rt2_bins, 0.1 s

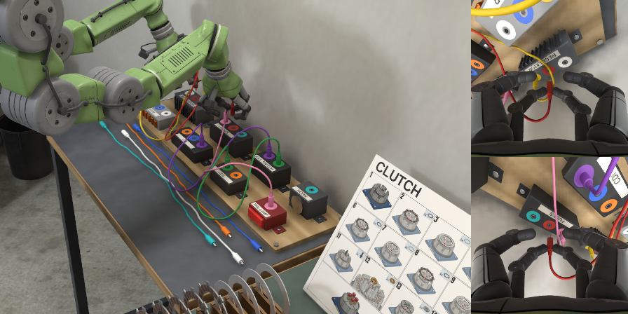R 626 40 117, 34 22 -91, -61 79 -3, 36, tips 18 -26 131, 18 26 130, -18 12 144, -18 -11 144. L 627 263 111, 33 -23 -91, 60 80 2, 36, tips 18 26 131, 18 -26 130, -18 -10 144, -18 12 145. Base. Camera -161 -1246 904, 45 72 -52, 85 -53 1

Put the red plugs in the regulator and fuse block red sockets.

0 128 128 126 128 128 128 182 128 128 128 128 128 128 128 128 128 128 128 128 128 128 126 128 128 128 181 128 128 128 128 128 128 128 128 128 128 128 128 128 128 128
